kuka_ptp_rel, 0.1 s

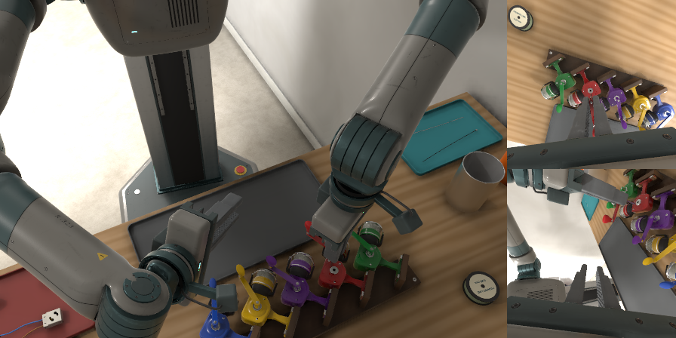R joints 93 14 -101 55 -21 94 -10, 599 33 207, -68 57 -46, 35 -31 -89, 20. L joints 113 28 -122 88 -68 71 86, 674 190 133, 0 0 -100, 59 -80 0, 9. Torso joints 720. Camera 985 -37 825, -58 16 -80, 26 97 0

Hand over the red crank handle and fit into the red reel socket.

L: PTP_REL {A1 -0.18, A2 0.00, A3 -0.05, A4 -0.03, A5 -0.13, A6 -0.15, A7 0.00}
L: GRIP(0.0)
